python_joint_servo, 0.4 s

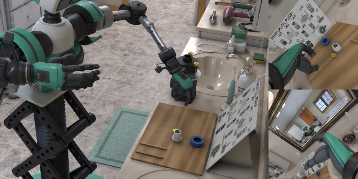R joints 20 51 40 117 -80 68 -112, 426 -334 585, 31 95 -4, 95 -31 6, 96, tips 15 -12 123, 21 106 124, 4 106 125, -13 107 122, -28 104 102. L joints 86 76 -98 113 54 -47 48, 497 299 143, -1 0 -100, -100 8 1, 37, tips 15 -21 124, 23 -73 125, 6 -72 126, -10 -40 66, -22 -39 59. Torso joints 286. Base. Camera 1015 -1106 1077, -41 75 -51, 87 50 4
right.servo_j([0.353, 0.888, 0.691, 2.041, -1.404, 1.178, -1.948])
right.gripper.move(0.096)
right.move_thumb(0.015, -0.012, 0.123)
right.move_index(0.021, 0.106, 0.124)
right.move_middle(0.004, 0.106, 0.125)
right.move_ring(-0.013, 0.107, 0.122)
right.move_little(-0.028, 0.104, 0.102)
left.servo_j([1.496, 1.326, -1.715, 1.980, 0.938, -0.824, 0.838])
left.gripper.move(0.037)
left.move_thumb(0.015, -0.021, 0.124)
left.move_index(0.023, -0.073, 0.125)
left.move_middle(0.006, -0.072, 0.126)
left.move_ring(-0.010, -0.040, 0.066)
left.move_little(-0.022, -0.039, 0.059)
torso.move(0.286)
base.move(0.000, 0.000, 0.000)

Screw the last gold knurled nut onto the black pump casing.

left.servo_j([1.400, 1.105, -1.702, 1.964, 0.661, -1.090, 1.388])
left.move_thumb(0.015, -0.020, 0.124)
left.move_little(-0.021, -0.039, 0.059)
